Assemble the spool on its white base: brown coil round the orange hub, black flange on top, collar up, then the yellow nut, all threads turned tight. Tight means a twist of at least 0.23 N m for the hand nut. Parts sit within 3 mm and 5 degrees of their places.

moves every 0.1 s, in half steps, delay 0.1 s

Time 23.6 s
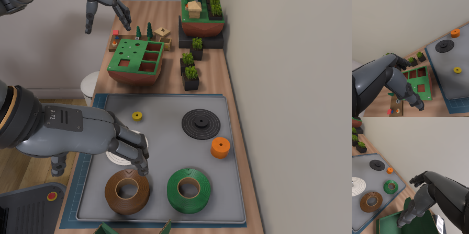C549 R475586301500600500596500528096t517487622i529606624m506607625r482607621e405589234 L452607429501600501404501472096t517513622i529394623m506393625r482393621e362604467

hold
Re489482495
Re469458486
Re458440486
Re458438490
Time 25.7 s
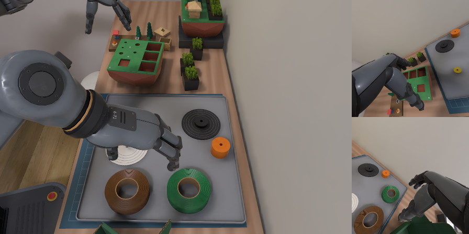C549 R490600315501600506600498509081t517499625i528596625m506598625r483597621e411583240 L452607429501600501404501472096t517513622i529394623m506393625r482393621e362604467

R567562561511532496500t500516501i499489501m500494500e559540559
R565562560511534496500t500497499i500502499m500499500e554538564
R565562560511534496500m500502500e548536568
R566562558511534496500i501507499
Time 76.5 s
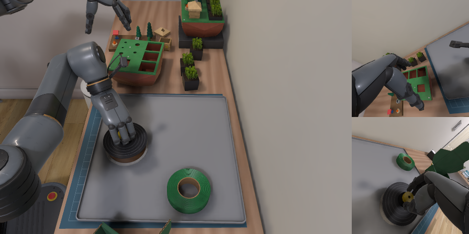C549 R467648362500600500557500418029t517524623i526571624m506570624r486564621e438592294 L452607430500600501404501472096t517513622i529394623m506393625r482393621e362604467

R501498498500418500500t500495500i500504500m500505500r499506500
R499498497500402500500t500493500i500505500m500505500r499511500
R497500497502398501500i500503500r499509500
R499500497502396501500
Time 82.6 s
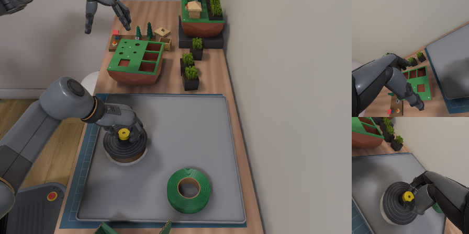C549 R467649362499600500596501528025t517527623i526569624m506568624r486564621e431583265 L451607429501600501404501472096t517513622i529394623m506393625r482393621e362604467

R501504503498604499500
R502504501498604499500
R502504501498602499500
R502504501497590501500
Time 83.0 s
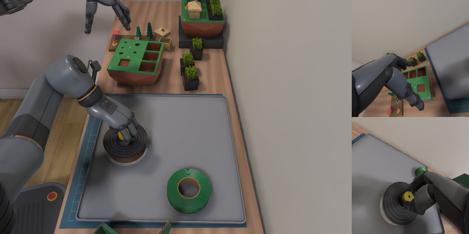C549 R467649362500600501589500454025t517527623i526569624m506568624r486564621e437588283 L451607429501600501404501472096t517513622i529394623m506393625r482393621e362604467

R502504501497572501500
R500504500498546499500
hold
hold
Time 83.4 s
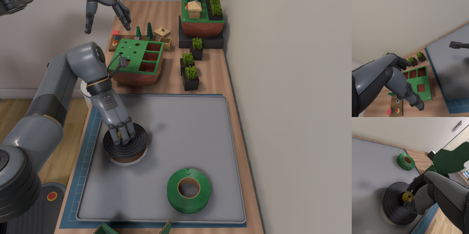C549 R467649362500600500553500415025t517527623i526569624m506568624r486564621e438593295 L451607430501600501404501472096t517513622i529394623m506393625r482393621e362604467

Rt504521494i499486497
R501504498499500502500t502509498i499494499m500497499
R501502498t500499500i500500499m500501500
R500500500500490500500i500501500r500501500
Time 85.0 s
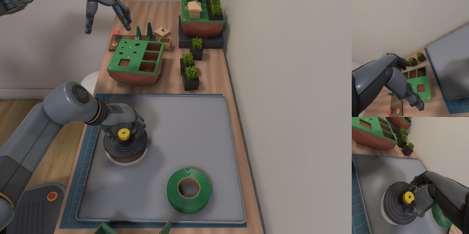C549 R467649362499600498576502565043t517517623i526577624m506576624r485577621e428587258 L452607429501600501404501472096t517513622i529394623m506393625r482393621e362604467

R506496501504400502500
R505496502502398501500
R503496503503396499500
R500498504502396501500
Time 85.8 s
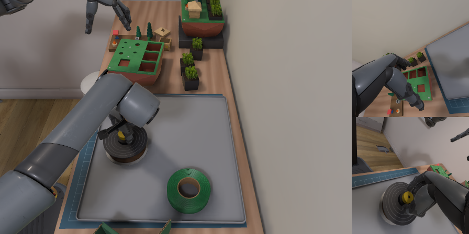C549 R468649362501600500438501579043t517517623i526577624m506576624r485577621e435593273 L452607429501600501404501472096t517513622i529394623m506393625r482393621e362604467

R497498501497396501500
R497498501497396501500
R497500501497396501500
R499500502498396499500
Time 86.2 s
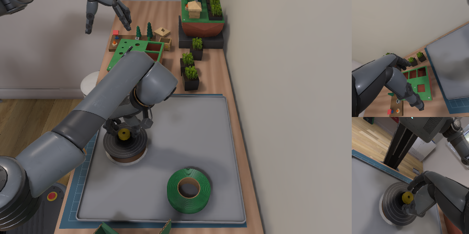C549 R467649362500600501401500512043t517517623i526577624m506576624r485577621e438596294 L452607429500600501404501472096t517513622i529394623m506393625r482393621e362604467

R497498501498396499500
R497496501498396499500
R498496499498408499500
R498498499498424499500
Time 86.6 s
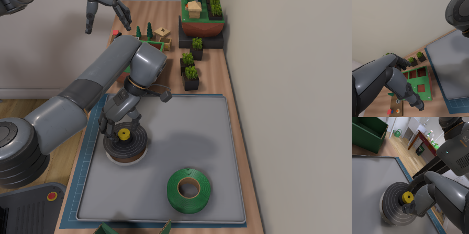C549 R467649362500600501420500439043t517517623i526577624m506576624r485577621e437589308 L452607429500600501404501472096t517513622i529394623m506393625r482393621e362604467

R500500500499452502500
R501500498500480500500
hold
R500500500
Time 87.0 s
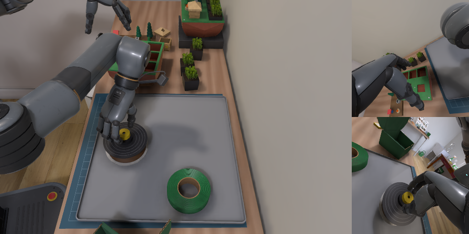C549 R467649362500600500449500414043t517517623i526577624m506576624r485577621e437585310 L452607429500600501404501472096t517513622i529394623m506393625r482393621e362604467

Rt500501500r500499500
Rt500507500i499495500m500494500r501493500
R500502500t500512500i499489500m500489500r501488500
Rt500511500i499489500m500488500r501488500
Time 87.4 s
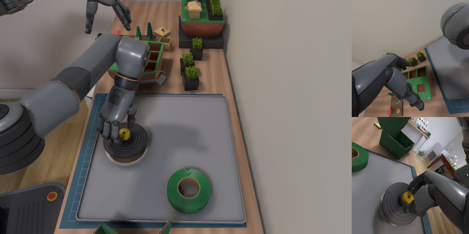C549 R467649362500600500449500414040t517519623i526576624m506575624r485575621e437585310 L452607429501600501404501472096t517513622i529394623m506393625r482393621e362604467

Rt500501500i500499500m500499500r500496499
R500502500t501510498i500496499m500500499
Rt502520494i499491497m500497498
R500504500500514500500t503524492i499488496m500494497
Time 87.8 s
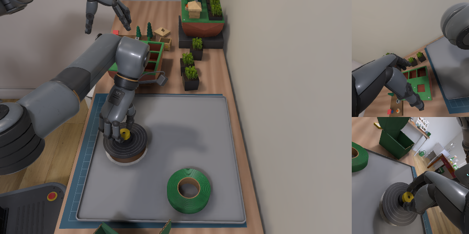C549 R467649362500600500449500414028t517525623i526570625m506569625r486566621e437585310 L452607429501600501404501472096t517513622i529394623m506393625r482393621e362604467

R501504498500538500500t503522493m500494498
R501502498500564500500t503523493i499485497m500491498r500497500
R499502497500586500500
R498504499500600500500
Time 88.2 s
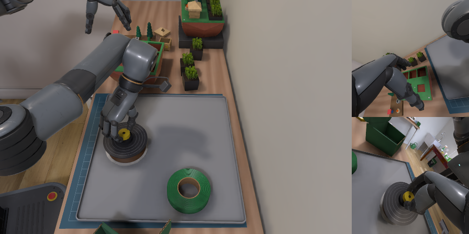C549 R467649362501600500428500430025t516527623i526569624m506569624r486566620e437587310 L452607430501600501404501472096t517513622i529394623m506393625r482393621e362604467

R500504500499604502500
R500504500502604501500
R500504500502604501500
R500504500500606500500
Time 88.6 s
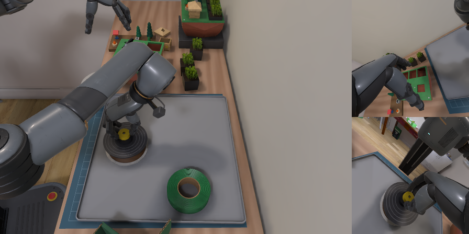C549 R468649362500600499400500498025t515527623i525569625m506568624r486564620e438589299 L452607429501600501404501472096t517513622i529394623m506393625r482393621e362604467

R500504500500606500500
R500504500500604500500
R500504500502604501500t505524492
R500504500501606498500
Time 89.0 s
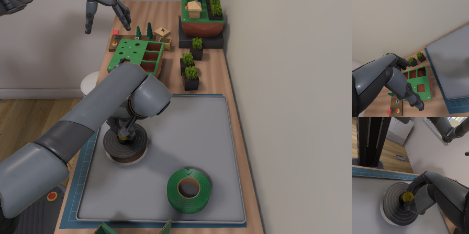C549 R467649362500600499427501568025t515527623i525569625m506568624r486564620e436588279 L451607429501600501404501472096t517513622i529394623m506393625r482393621e362604467

R500504500501606498500
R500504500500604500500
R501504498501598498500
R501506498500592496500
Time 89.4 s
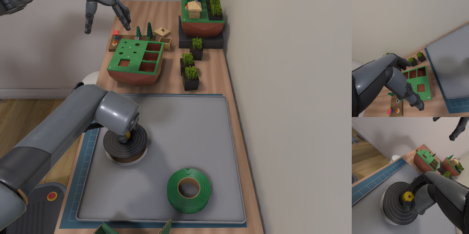C549 R467649362500600498496502600025t517527623i526569625m506568624r486564620e429581262 L451607429501600501404501472096t517513622i529394623m506393625r482393621e362604467

R498506499501596498500
R497504501502604501500
R499506502502608501500
R499506502500606500500
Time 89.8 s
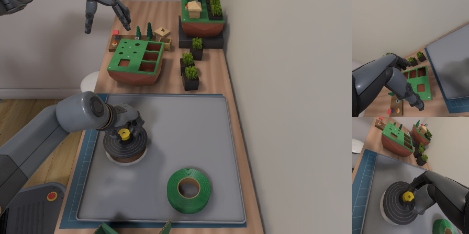C549 R467649362500600499563501578025t517527623i526569625m506568625r486564620e427579258 L451607429501600501404501472096t517513622i529394623m506393625r482393621e362604467

R499506502500604500500
R501506503498604499500
R502506501498606499500
R502504501498604499500
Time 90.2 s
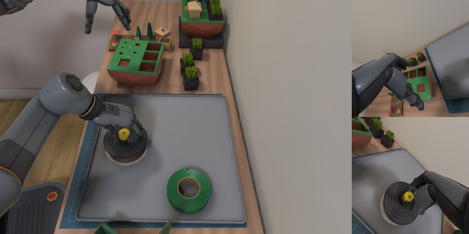C549 R467649362499600501599501511025t516527623i525569625m506568625r486564620e433584269 L451607429501600501404501472096t517513622i529394623m506393625r482393621e362604467

R502504501497604501500
R502506501497604501500
R502504501497604501500
R500504500497592501500
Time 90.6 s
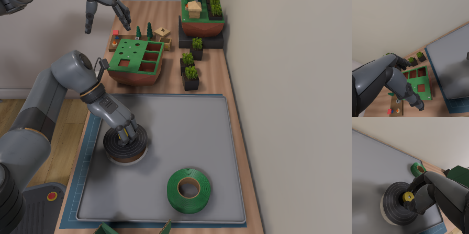C549 R467649362500600501579501439025t516527623i525569625m506568625r486564620e438590287 L451607429501600501404501472096t517513622i529394623m506393625r482393621e362604467

R500506500497574501500
R501504498498548499500
hold
hold
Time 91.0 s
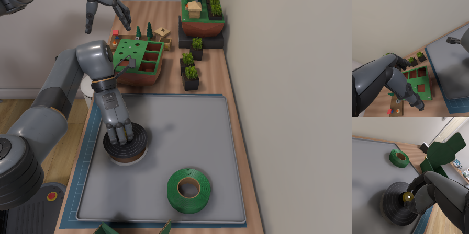C549 R467649362500600500536500407025t516527623i525569625m506568625r486564620e438591299 L452607430501600501404501472096t517513622i529394623m506393625r482393621e362604467

Rt504523493i499487496m500493498
Rt502511497i499494498m500496499
R499502497t500500499i500501500m500500501
R499500497499492502500t500499500m500501500r500501500
R500496500499476502500t500499500i500502500m500502499r500502500
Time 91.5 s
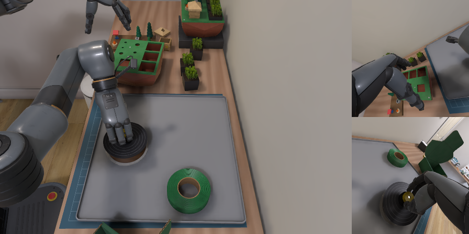C549 R467649362500600500534500406027t516525623i526569625m506569625r486564620e438591299 L452607430501600501404501472096t517513622i529394623m506393625r482393621e362604467

R500496500502450501500t500499500i500502500m500503499r500503500
R498498499502426501500t500498500i500503500m500504500r500504500
R499498497502408501500t500493500i501506500m500507500r499511500
R499500497502400501500i500505500m500505500
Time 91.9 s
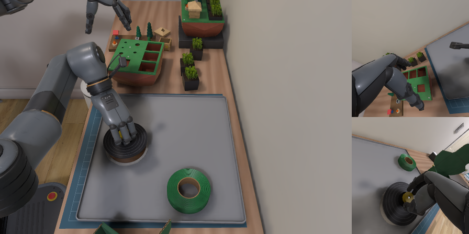C549 R467649362499600500564500423032t516523623i526572625m506572624r486567620e438588293 L452607430500600500404501472096t517513622i529394623m506393625r482393621e362604467

R499500497503396499500
R498500499503394499500
R498500499502396501500
R500498500502396501500t501500501
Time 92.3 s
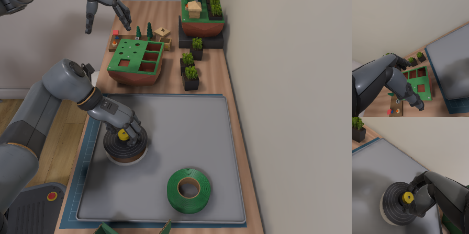C549 R467649362500600500599500490043t516517623i526577625m506577624r485576621e435586274 L452607429501600500404501472096t517513622i529394623m506393625r482393621e362604467

R501498498502396501500i500499500
R501500498502396501500
R503500499504396502500
R504498500504396502500
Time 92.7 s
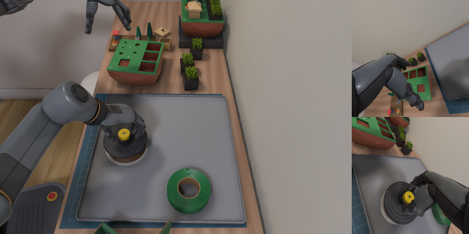C549 R467649362500600498578501563043t517517624i526576625m506577624r485576621e428584259 L452607429501600501404501472096t517513622i529394623m506393625r482393621e362604467

R506496501505402502500
R506496501504402502500
R504498502502396501500
R501498503500392500500
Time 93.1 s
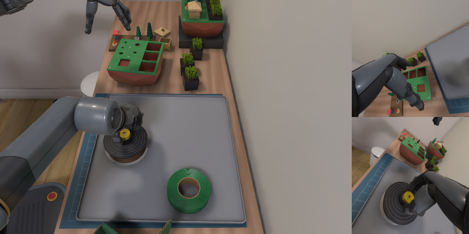C549 R467649361500600499514501599043t517517624i526576625m506577624r485576621e428582259 L452607429501600501404501472096t517513622i529394623m506393625r482393621e362604467

R498498504502392501500
R498498504501394503500
R498500504499394502500
R499500502499394502500
